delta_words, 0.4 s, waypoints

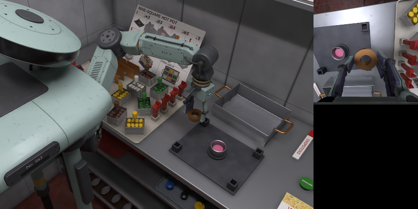R 179 793 850, -1 100 0, -68 -1 73, 58. Base. Camera 945, 3 66 75, 100 -4 0

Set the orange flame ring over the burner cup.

R right 82 down 29 near 70 tipright 1 close 10 B500500500
